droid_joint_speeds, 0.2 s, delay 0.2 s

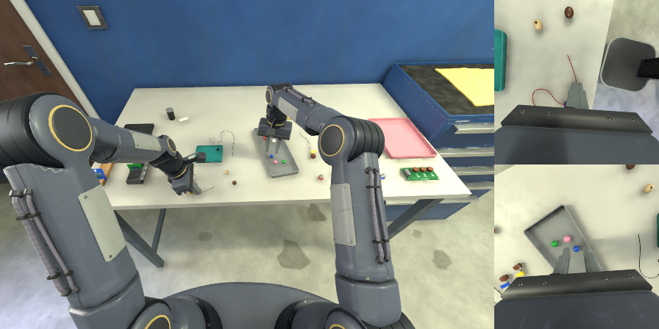R joints -14 63 1 47 -18 79 31, 626 -78 62, -7 2 -100, 20 98 1, 26. L joints -8 34 -17 105 10 39 84, 463 186 15, 4 -29 -96, -99 -14 0, 0. Torso joints 493. Camera 51 2 653, 64 2 -76, 2 -100 0

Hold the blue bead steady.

[0.00, 0.00, 0.00, 0.01, 0.00, -0.01, 0.01, 0.76, 0.00, 0.00, 0.00, 0.00, 0.00, 0.00, 0.00, 1.00, 0.000]
